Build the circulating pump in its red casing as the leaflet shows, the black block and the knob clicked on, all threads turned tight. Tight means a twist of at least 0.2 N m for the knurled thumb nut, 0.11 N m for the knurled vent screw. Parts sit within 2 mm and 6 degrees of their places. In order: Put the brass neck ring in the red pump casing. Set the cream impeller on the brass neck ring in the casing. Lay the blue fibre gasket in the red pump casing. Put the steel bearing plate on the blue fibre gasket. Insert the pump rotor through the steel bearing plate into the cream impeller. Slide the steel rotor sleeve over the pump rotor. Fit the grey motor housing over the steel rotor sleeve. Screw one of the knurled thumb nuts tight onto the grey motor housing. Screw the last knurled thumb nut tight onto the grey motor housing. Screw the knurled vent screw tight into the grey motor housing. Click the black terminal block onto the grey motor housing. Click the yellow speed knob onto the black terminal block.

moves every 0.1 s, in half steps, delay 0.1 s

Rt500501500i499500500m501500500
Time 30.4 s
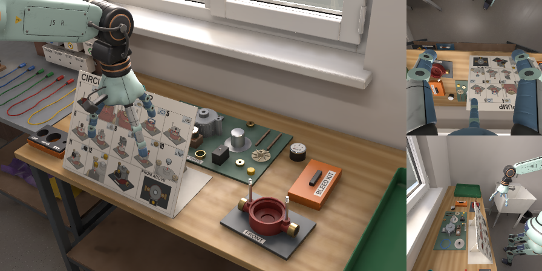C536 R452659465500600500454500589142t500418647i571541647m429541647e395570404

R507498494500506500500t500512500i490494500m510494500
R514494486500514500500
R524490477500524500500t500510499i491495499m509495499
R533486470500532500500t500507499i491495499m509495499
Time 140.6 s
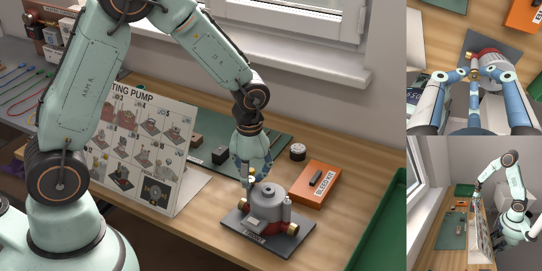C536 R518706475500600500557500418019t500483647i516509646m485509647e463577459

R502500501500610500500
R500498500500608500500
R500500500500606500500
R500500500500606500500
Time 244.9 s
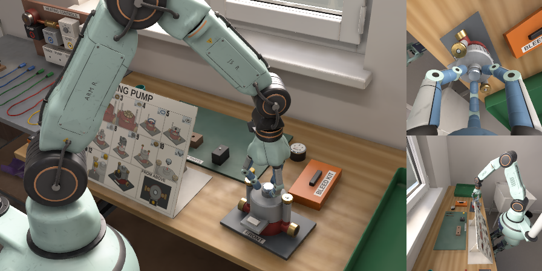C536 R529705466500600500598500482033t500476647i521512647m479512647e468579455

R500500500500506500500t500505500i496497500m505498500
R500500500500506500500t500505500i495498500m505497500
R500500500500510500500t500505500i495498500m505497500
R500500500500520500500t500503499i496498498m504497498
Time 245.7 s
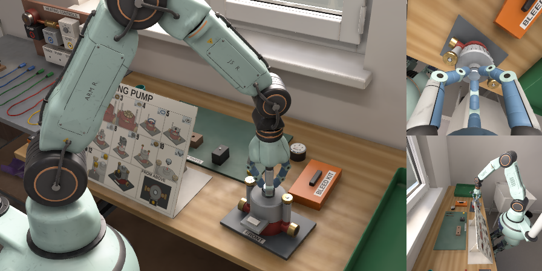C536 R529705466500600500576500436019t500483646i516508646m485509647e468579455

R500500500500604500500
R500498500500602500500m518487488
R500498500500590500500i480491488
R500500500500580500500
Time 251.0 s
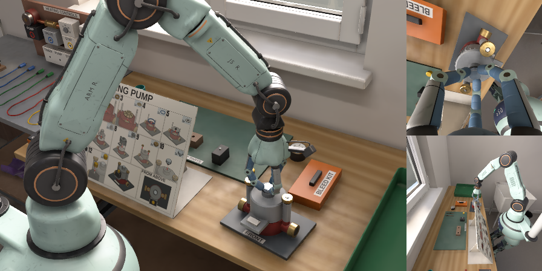C536 R529705467500600500427500432018t500484645i517505645m489513645e468579456

R501500498500516500500
Ri461491472m525470473
R500504500500504500500t500521487i468487477m527478476
hold
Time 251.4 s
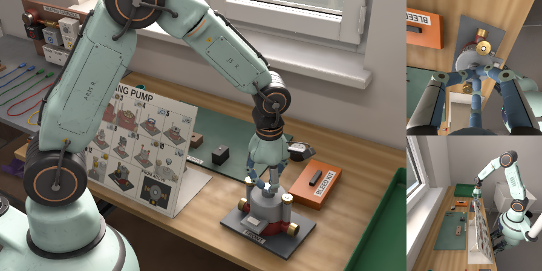C536 R529704466500600500420500439012t500489643i515504645m490512645e467579455

Rt500521486i468486474m528477474
Rt500521487i468486475m529479475
Rt500509493i479492485m518486485
R500504500t500486502i503506499m494500499
R500502500t500469504i521516502m475511502
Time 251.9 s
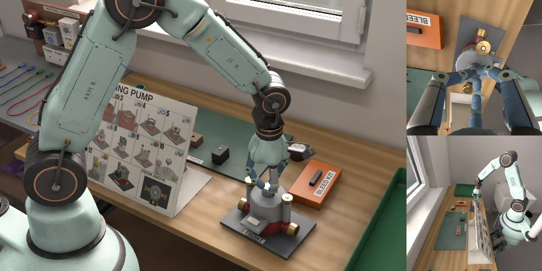C536 R529704466500600500420500440012t500489643i515503645m490512645e467579455

R501494503500498500500t500466505i525519503m471513503
R500472511500494500500t500476502i522516502m473510502
R500454522500486500500t500492500i510508500m488503500
R502464546500470500500t500499500i502503500
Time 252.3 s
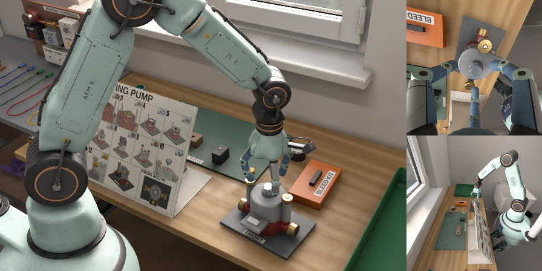C536 R529700468500600500422500438072t500455647i538521647m463523647e466578455

R504486572500454500500i499500500m501499500
R498510594499438502500t500501500
R487526606500424500500
R467534607500418500500
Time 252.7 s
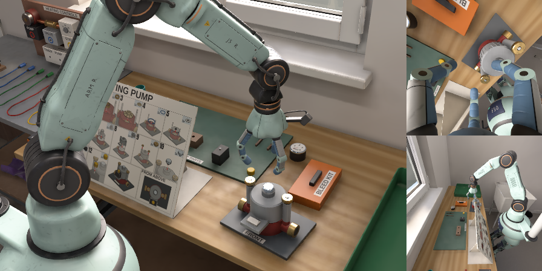C536 R529698485500600499452499412073t500455647i538522646m462522647e465579460

R452536602502418501500
R440538599502416501500
R434536595502416501500
R429536590502416501500
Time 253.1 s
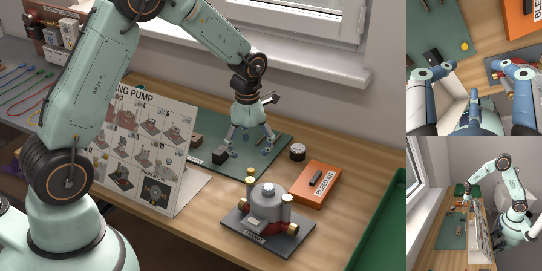C536 R517706508500600499514499401072t500456647i538522646m462522647e464583471

R428536588502418501500
R432534581502424501500
R442532574502434501500
R458532553502452501500
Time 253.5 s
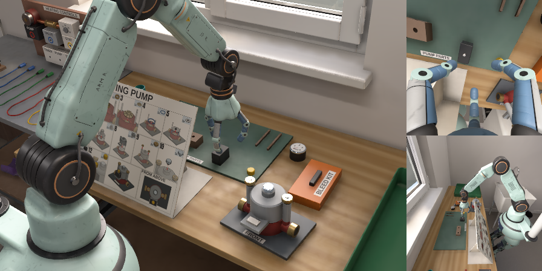C536 R502714527500600499568499427072t500456647i538522646m462522647e461587482

R475530531502470501500
R491518512502488501500
R497506503
hold
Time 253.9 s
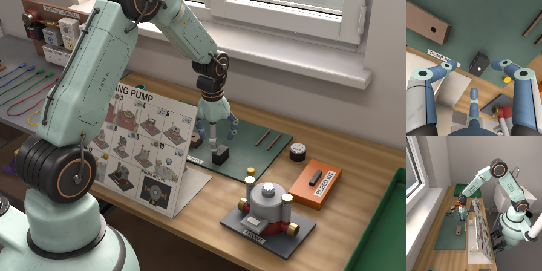C536 R497719533500600500581500441072t500456647i538522646m462522647e460591487

hold
hold
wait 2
R505512504500502500500
R509522505500504500500
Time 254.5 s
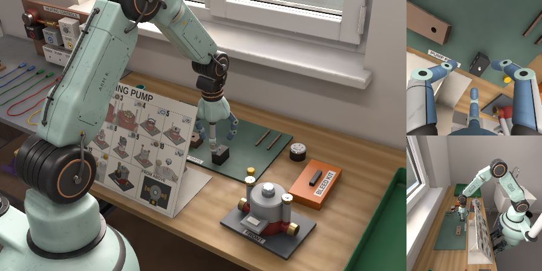C536 R497719533500600500581500441072t500456647i538522646m462522647e460590487

R505530504
R501534503
R500532500
R500524500
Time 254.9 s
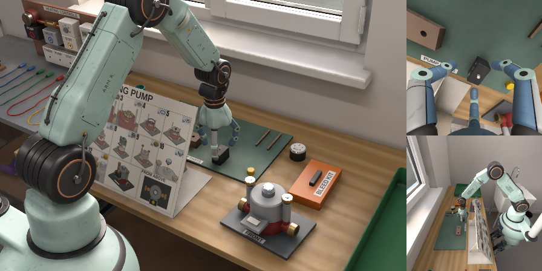C536 R498726534500600500580500440072t500456647i538522646m462522647e463595490

hold
R500502500
R500500500
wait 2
Rt500505500i496497500m504498500
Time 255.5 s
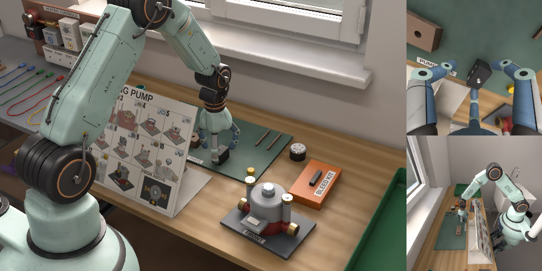C536 R498729533500600500580500440072t500456647i538522646m462522647e464596492

hold
Rt500505500i496497500m504498500
Rt500505500i496498500m504497500
Rt500505500i496498500m504497500
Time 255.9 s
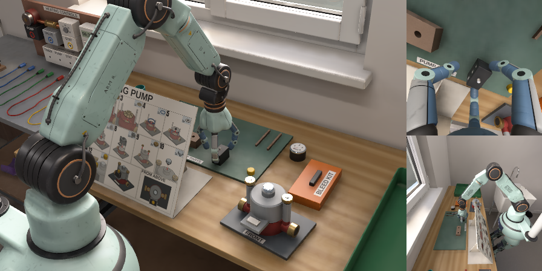C536 R498729533500600500580500440063t500461647i534519647m466520647e464596492

Rt500505500i496498500m504497500
Rt500505500i496498500m505498500
Rt500505500i500501500m500501500
Rt500505500i500501500m500501500
